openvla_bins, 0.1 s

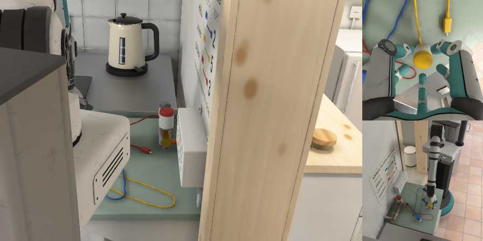R -317 43 1095, -6 88 46, -100 -9 3, 61, tips 0 -38 146, 36 -12 146, 23 31 146, -23 31 147, -36 -12 146. Base. Camera 625, 6 -88 -46

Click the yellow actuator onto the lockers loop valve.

128 131 130 128 128 128 98 128 128 128 128 128 128 128 128 128 128 128 128 128 128 128 128 128 128
